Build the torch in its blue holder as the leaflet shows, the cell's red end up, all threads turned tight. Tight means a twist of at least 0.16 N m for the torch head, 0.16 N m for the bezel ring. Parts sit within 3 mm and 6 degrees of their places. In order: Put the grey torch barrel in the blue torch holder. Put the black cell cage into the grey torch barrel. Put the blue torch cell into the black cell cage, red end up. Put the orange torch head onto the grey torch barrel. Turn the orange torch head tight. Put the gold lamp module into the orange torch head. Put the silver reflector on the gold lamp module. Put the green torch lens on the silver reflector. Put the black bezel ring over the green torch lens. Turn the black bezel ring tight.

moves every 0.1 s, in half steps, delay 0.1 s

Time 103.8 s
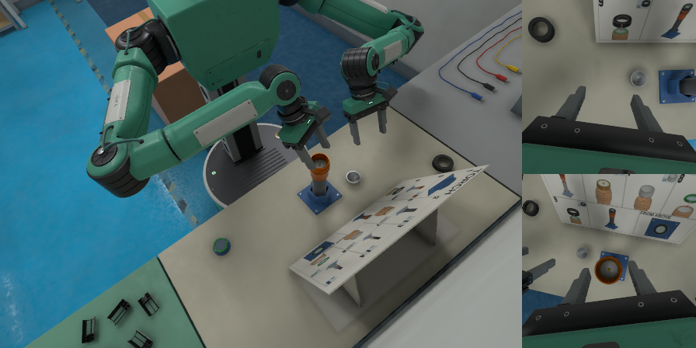C557 R508667362534591476443500418064e403627342 L547694391516591462407500462073e586679482

R420486467502516502500 L447548441502514502500
R409506463500520502500 L453550448502514502500
R407526462501520504500 L461546459502512500500
R405540462503522504500 L474534475500510500500
R409546463503522504503 L485520487
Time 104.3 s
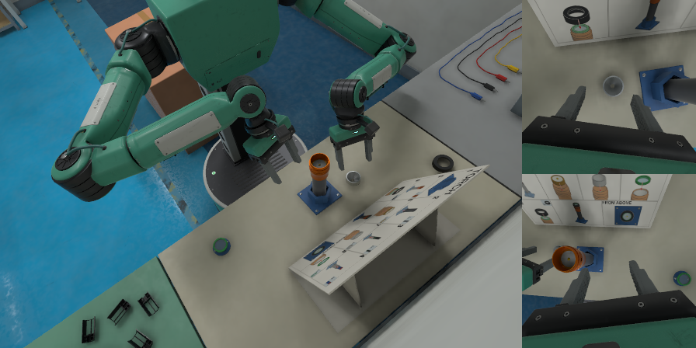C557 R485670352528592472430500429064e381630342 L536706378511592462404500473073e580684472

R411554465502520502500e416524517 L493508495
R414556467502520502500 L495504497500502500500
R416558466502520502500
R416558466503520504503
R418560466503520504500
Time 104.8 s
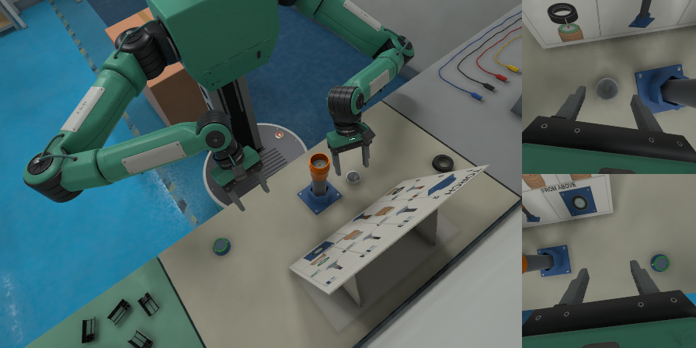C557 R463685342521593470418500443070e359637347 L535708377510592462403500474073e579685471

R418560468502520502500
R418562468502520502500e435514534
R420562469500520502500e439508533
R429560472500520502500
R438554476502516502503
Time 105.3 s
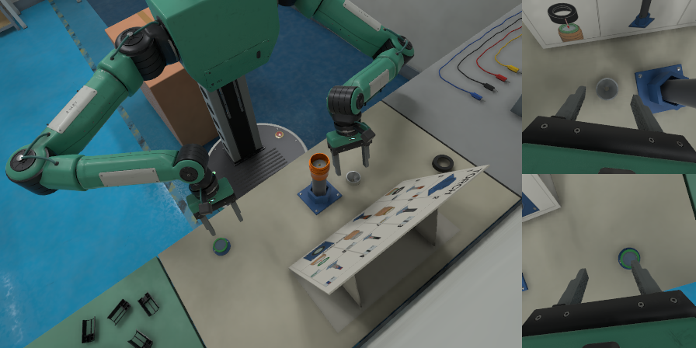C557 R442702334514594468409500459070e342641356 L535708377510592462403500474073e579685471

R456536483502512502500
R474520491
R489510498500504500500
R496504501
R498500500
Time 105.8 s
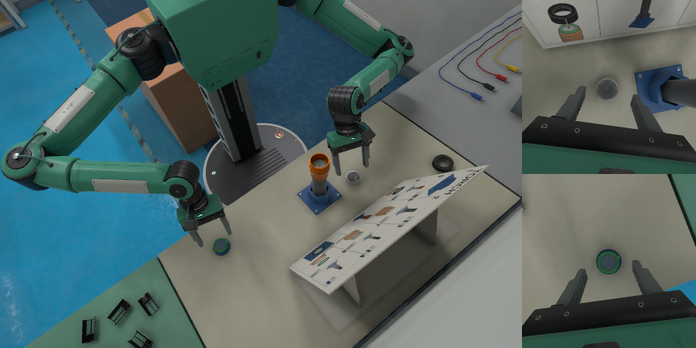C557 R436708331512594469406500465073e337642359 L535708377510592462403500474073e579685471

hold
hold
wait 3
R503496505
hold
hold
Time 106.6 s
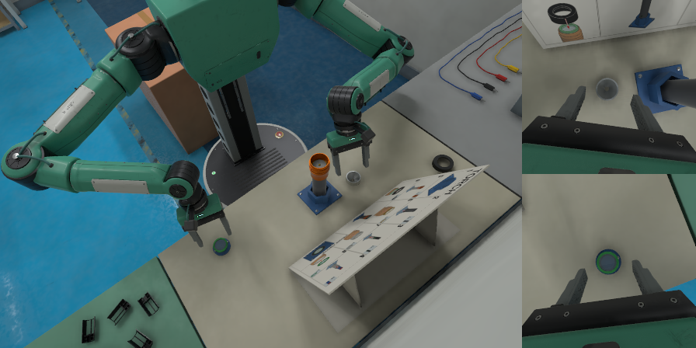C557 R436708331512594469407500465073e337642359 L535708377510592462403500474073e579685471

hold
R500498502 L502504500500500500497
L505512497
L507522493500500500494
L506528491500500500492
L504526491
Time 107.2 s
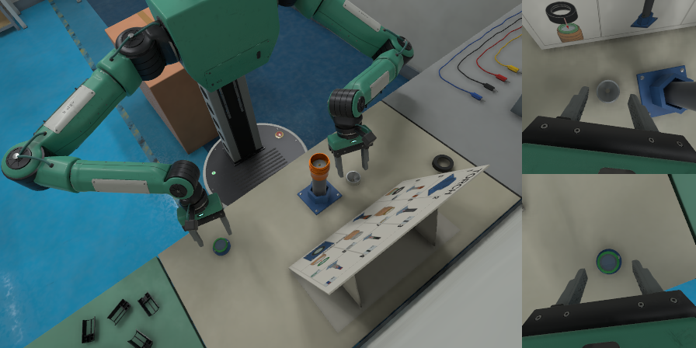C557 R436708331512594469406500465073e337642359 L536711376510592462403500474062e578687471

R500498502 L503520495
L502512498
L500506500
L500502500
hold
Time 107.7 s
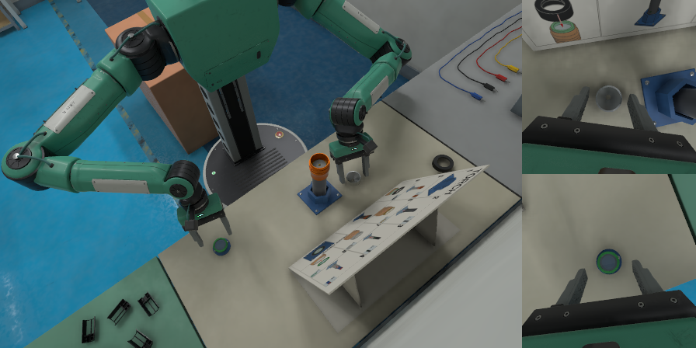C557 R436708331512594469406500465073e337642359 L537715374510592463403500474062e578688472

hold
hold
L500498502498500500471
hold
hold
hold
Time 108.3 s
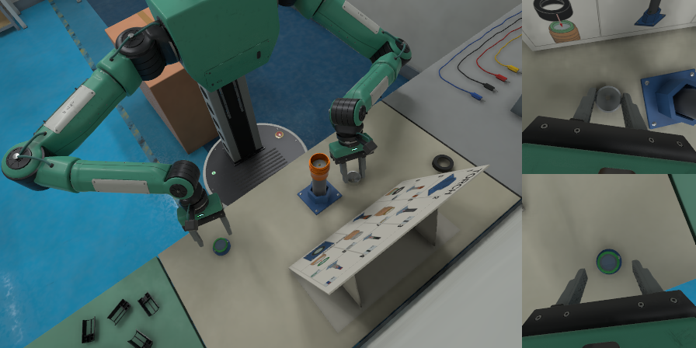C557 R436708331512594469407500465073e337642359 L537715374510592462403500474041e578688472

hold
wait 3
R502504500498500500497 L500486502
R503512495498500500492 L499474504
R507522493500500500500 L495458513500502500500
R508528488 L489448527500504500500
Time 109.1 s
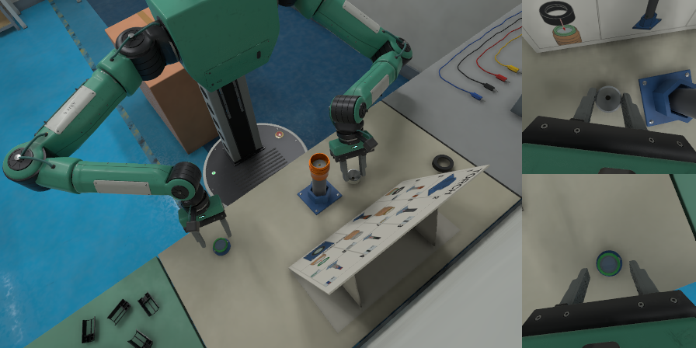C557 R436710330512594468407500465065e338643359 L537712374510592462403500474041e578687471

R506526491 L479432539500506500500
R503516495 L471424547500508500500
R502508498 L461418541502510500500
R500506498500500500497 L455414530502510500500e513444463
L448410517500510500500e516418450
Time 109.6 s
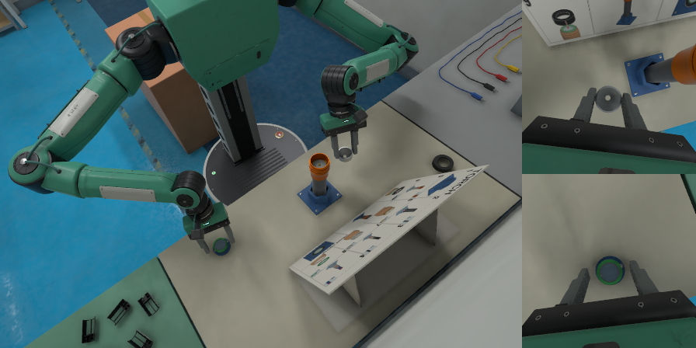C557 R438715328512594469407500465063e340645358 L529694383507592461402500481041e581682470

R500500502 L446412505500510500500e519396445
L443414493500510502500e508394437
L445416483500510502500e497396437
L447430472500510500500e483422438
L456444466500508500500e479436447
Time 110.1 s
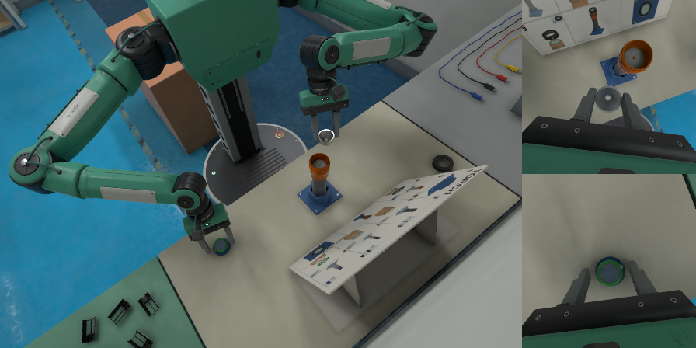C557 R438716328512594469407500464062e340645357 L514670381504592461400500490041e583653452

L470462471e485454464
L484478483500502500500e492464479
L493490493e498484492
L497492496498502500500e500496498
Le500498500
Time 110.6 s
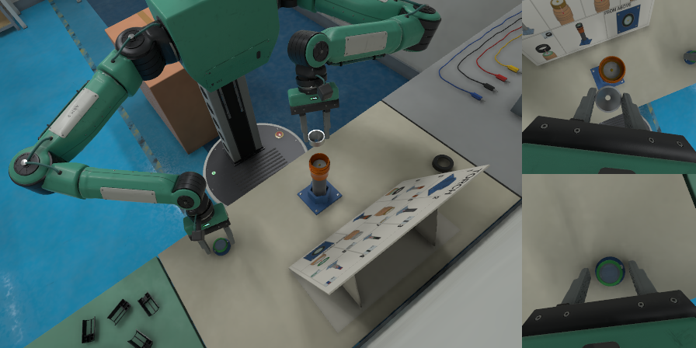C557 R438715327512594469407500464062e340645357 L509665375503592461400500493041e580645446

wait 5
L501498504
hold
L503498504
hold
L501498504
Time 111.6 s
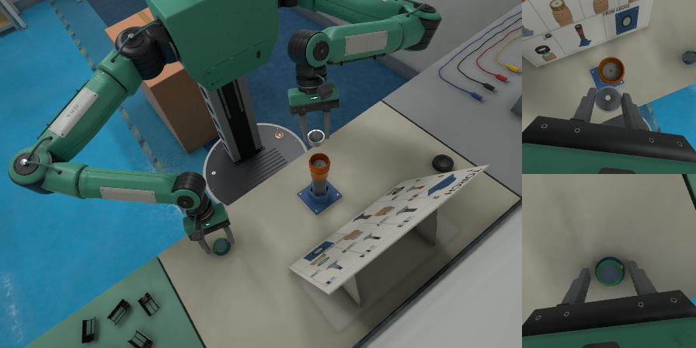C557 R438716327512594469407500464062e340645357 L509665375503592461400500493041e580645446

hold
R500498502500500500472 L499500496
L501502485
L502506469
L503508453
L502508451500500500500
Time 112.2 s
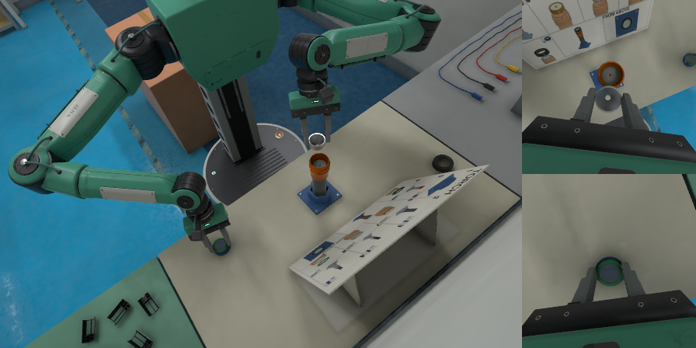C557 R438716327512594469407500465041e340645357 L510666371502592461400500493041e578645444

R500498502498500500491 L502504461
L501504477
R501498504500500500500 L502504491
L502506500
L500508502
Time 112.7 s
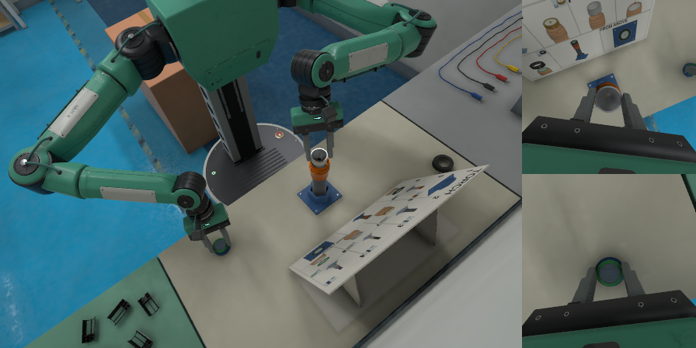C557 R438716327512594468407500465041e340645357 L510668363502592461400500493041e576645441

L501510504
L501508504
L501508504
L500508502
L500506502
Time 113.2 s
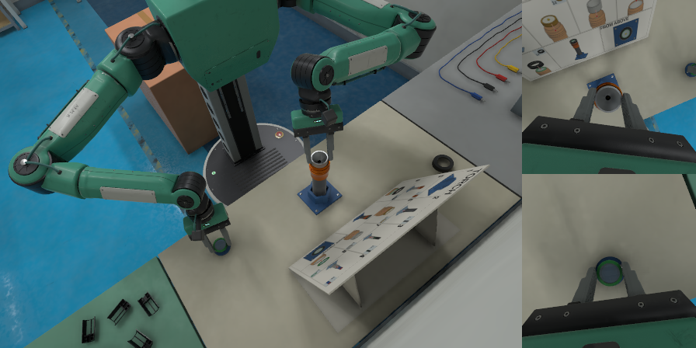C557 R438716328512594469407500465041e340645357 L510671363503592461400500493041e576647442

hold
hold
L501500504500500500520
hold
hold
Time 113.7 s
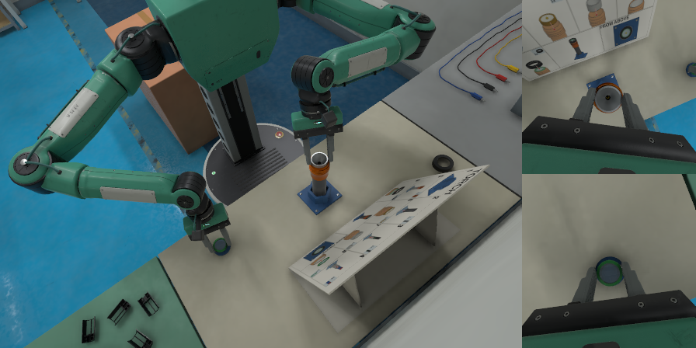C557 R438716328512594469407500465041e340645357 L510672363502592461400500493061e576648442

hold
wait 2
R500484502 L500484502
R503470504500498500500 L503472504500498500500
R515452511500494500500 L520466510502494502500
R529442523500490500500 L544470516506492501504
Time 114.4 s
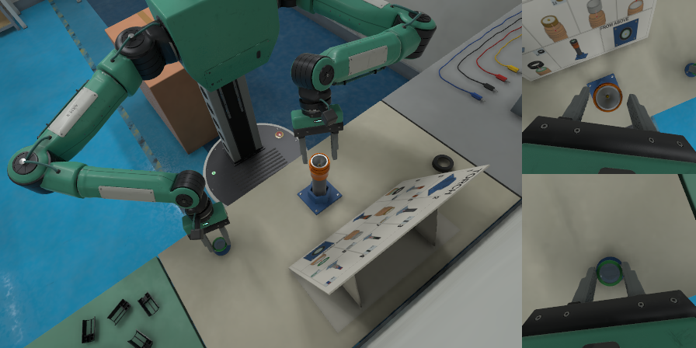C557 R438713327512594469407500464041e340644358 L510669363503592461400500493061e576646441

R548430533498484500500 L574478524508488500500
R564426542500480500500 L594488530511482502503
R573428548500478500500e554476466 L605510534513480502500
R576432552500476500500 L604528532513480502503
R578436551500476500500 L602542532513480503500
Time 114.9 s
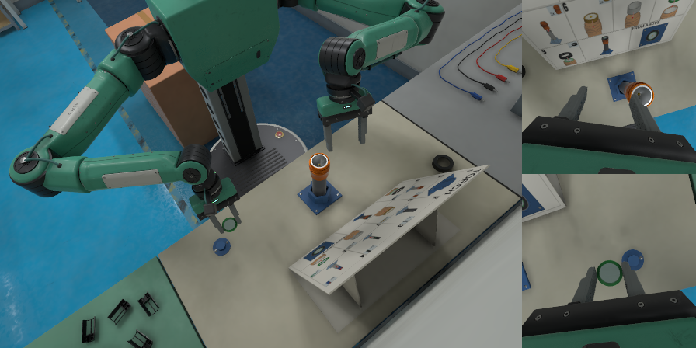C557 R452694337517594471414500449041e351639351 L532667370506595470402500479071e586645455

R580440553500478500500 L599546533513480503503
R581444555500478500500 L596552531513480503500
R581446557500478500500 L594556532513480503500
R583450557500478500500e591478473 L594558530513480503500
R585452556500478500500e594476479 L592558530511480504505
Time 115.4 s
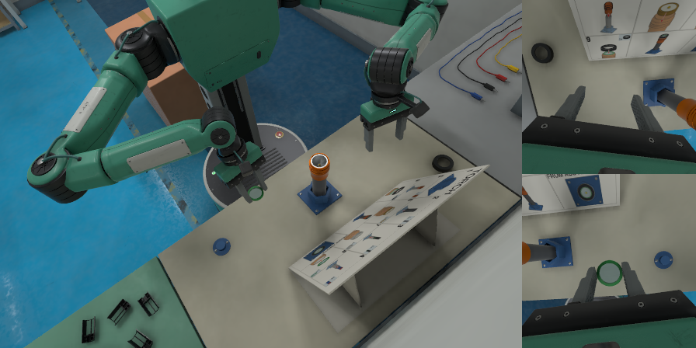C557 R473680351523594475426500433041e372634343 L557680378507598483408499461074e593650470

R585456556500478500500e597474484 L590560531511482504500
R585462558500478500500 L590562531511482506503
R581468557500478500500 L587562527511480506500
R574476550500480500500 L585564528509480506500
R550486535500486498500 L579560525509482504500
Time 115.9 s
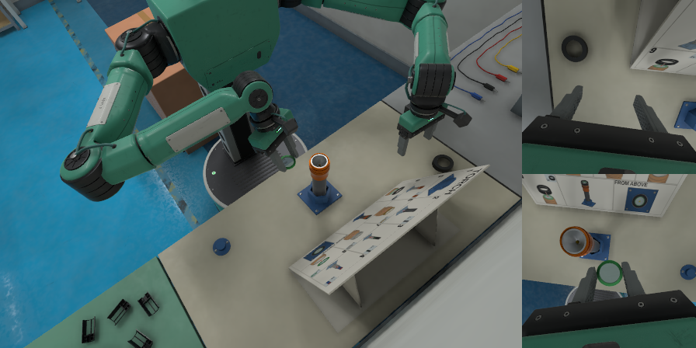C557 R495670366526594480441499419041e397628341 L581697385503600494416499446082e595655480

R529492521 L570554522507484505503
R510496510502496498500 L546538515505488503500
R503496505 L524522509504494501500
R500498502 L511508504502496500500
L505502503
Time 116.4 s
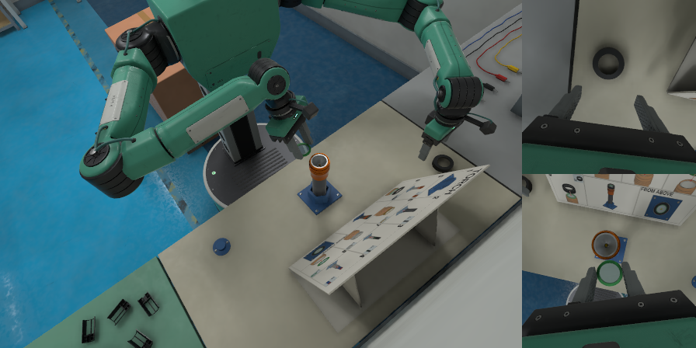C557 R501669370528594482445500416041e402628342 L595708390500600500422500437085e595657483

hold
L498498502500500500500
L498498500
hold
hold
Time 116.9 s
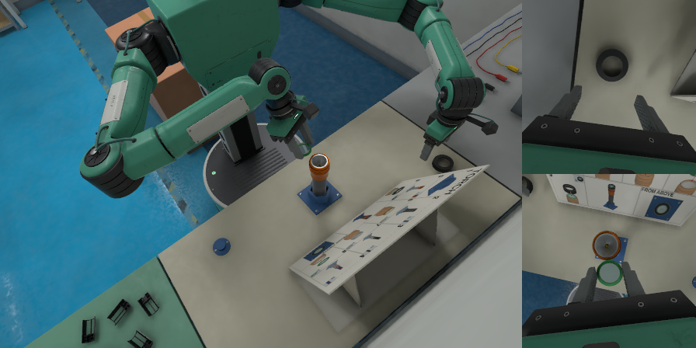C557 R502669370528594482445500416041e402628342 L596709390500600500423500437085e595657483

hold
R496498501 L496496501
R494498501 L494496499
R494498501
hold
hold
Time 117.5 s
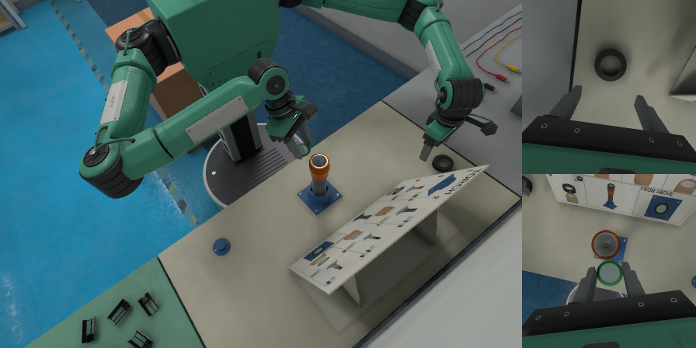C557 R501669370528594482445500416041e401628342 L595708390500600500423500437085e595657483

hold
R507500494
R518502488
R532506479
R541508473
R536506476
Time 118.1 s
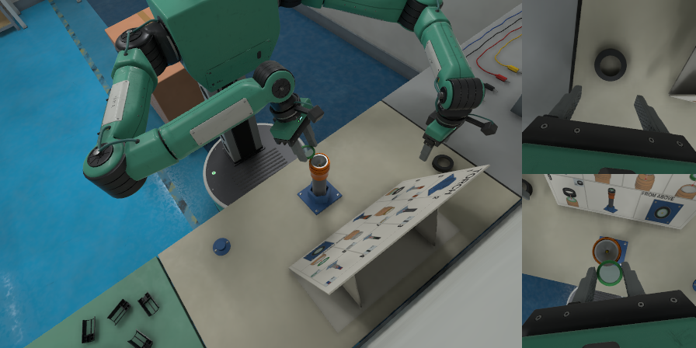C557 R505670367528594482445500416041e404629342 L595708390500600500423500437085e595657483

R525504483
R511504492
R502506498
R498506500
R496506503
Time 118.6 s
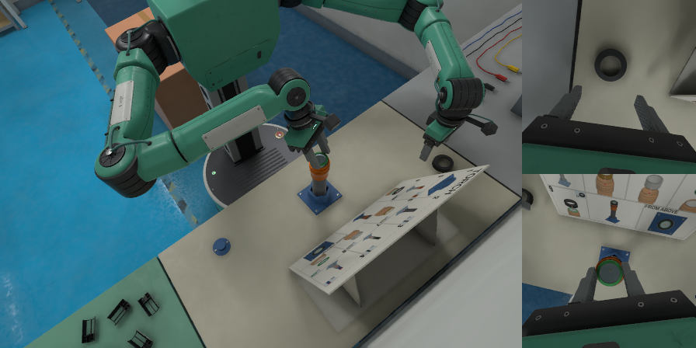C557 R511672364528594482445500416041e408630342 L595708390500600500423500437085e595657483

R496504503
hold
R498500500
hold
R498500500500500500521 L500498498
L507506493
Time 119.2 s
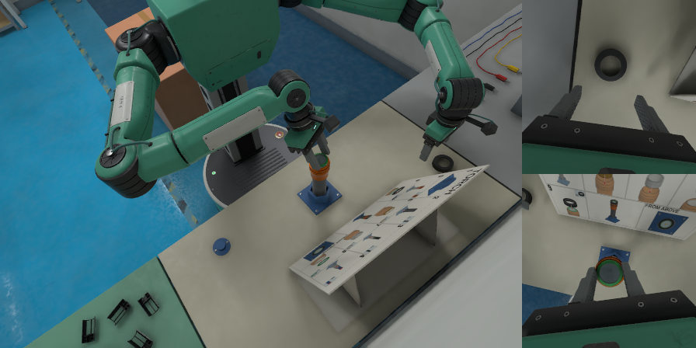C557 R511672364528594482445500416041e408630342 L595708390500600500423500437085e595658483

L513514485500500500493
L522526477
L527534470500500500497
L523532473
L514524481
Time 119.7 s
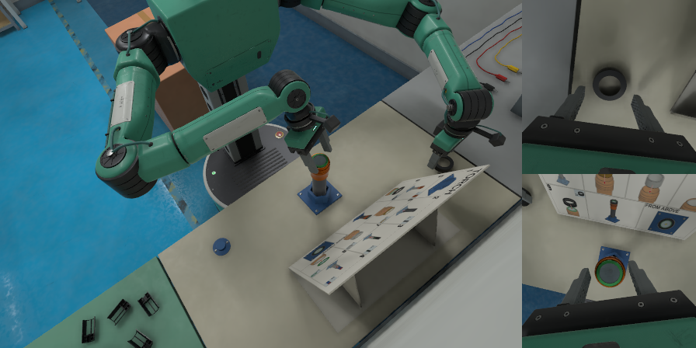C557 R511673363528594482445500416062e408631342 L601716384499600500423499437075e593660476

L507514493
L500508498
hold
hold
hold
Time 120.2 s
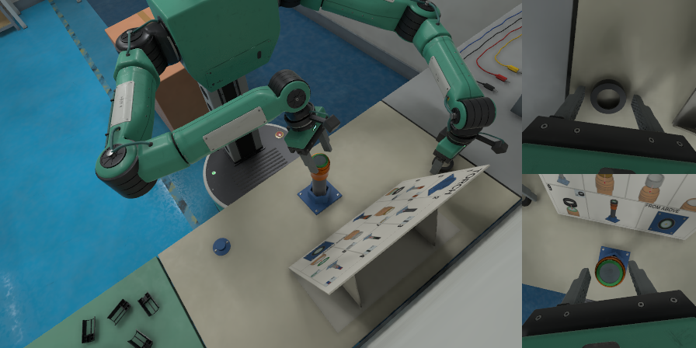C557 R511673364528594482445500416062e408631342 L602718382499600500423499437075e592661475

L498498502500500500471
hold
hold
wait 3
R496488503 L498484500
R494474501 L496470501
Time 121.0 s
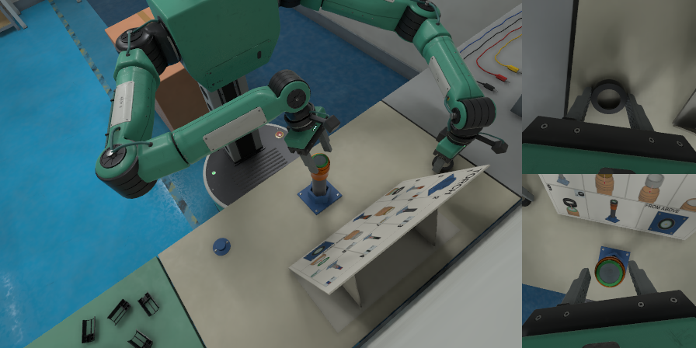C557 R511673364528594482445500416062e408630342 L602718383499600500423499437054e592660475

R485462499500504498500 L482454500500504498500
R470460494498508498500e477476499 L463444499500506498500
R442462487498512498500e450480496 L440434498500508500500
R419470482498516498500e428484496 L424430497500508500500
R401486477499520496500 L413430495500510500500
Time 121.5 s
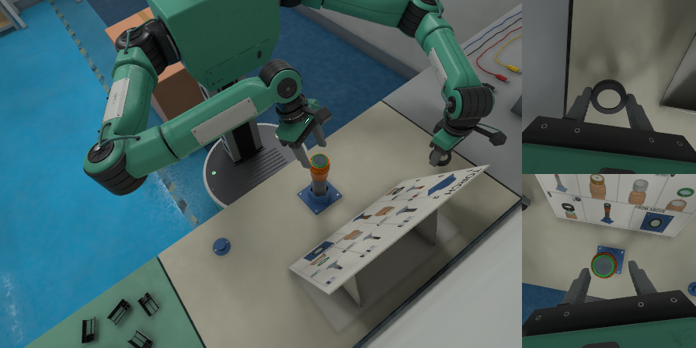C557 R503664362528594479440500420062e398625341 L594705382500600500420500440054e593655475

R397498474497522496500 L409430496500510500500
R395506474498522498500 L407434496502510502500
R397510476498520498500 L407436496502510502500
R397516476498520498500 L407438496500510500500e490468461
R397522476498520498500 L407438496500510500500e492448463
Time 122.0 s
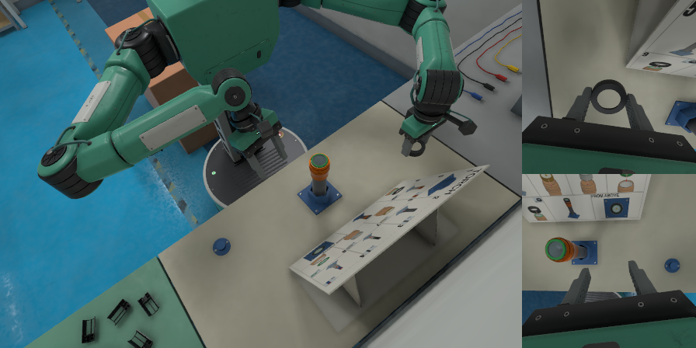C557 R477664354526592472426500433062e371628344 L570688380500600500415500448054e592650468

R400528478498522498500 L407440496500510500500e493432465
R404534479496522499500 L405442497500510502500e485440456
R414536481496520499500 L405444497500510502500e481444455
R425536485498516498500 L404450497500510502500e476452452
R449526488498510500500 L401454496500510500500e472458451
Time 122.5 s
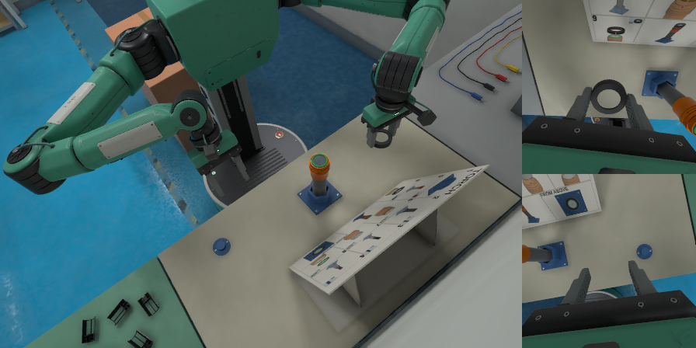C557 R452673348522591464415500447062e347632353 L546673378500600500410500456054e588634457

R470516494500506500500 L397462496500510500500e467452450
R487506498500504500500 L397470496500510500500e463460446
R494502501 L397480496500510500500e458476443
R498500502 L402492498500510500500e456492444
L410502498500510500500e459498451
